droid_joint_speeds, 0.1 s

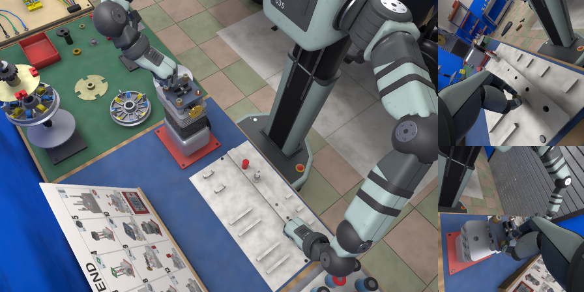R joints 123 8 31 72 -15 -69 -96, 504 -28 262, -1 0 -100, -57 82 1, 2, tips 12 28 104, 13 49 105, 6 37 55, -8 34 49. L joints 101 55 18 66 10 -62 -148, 415 436 25, 0 0 -100, 10 99 0, 2, tips 13 -28 104, 13 -49 105, 6 -37 55, -9 -34 49. Torso joints 824. Base. Camera 723 452 880, -31 -37 -88, -80 59 4

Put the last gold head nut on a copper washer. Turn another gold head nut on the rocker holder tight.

[0.00, 0.00, 0.00, 0.00, 0.00, 0.00, 0.00, 1.00, 0.004, -0.017, 0.007, -0.005, 0.009, 0.003, 0.000, 0.000, 0.000, 0.000, 0.000, 0.000, 0.05, 0.00, -0.02, 0.04, 0.02, 0.01, 0.00, 1.00, 0.000, 0.000, 0.000, 0.000, 0.000, 0.000, 0.000, 0.000, -0.010, 0.000, 0.000, 0.000, 0.000, 0.000, 0.000, 0.00]
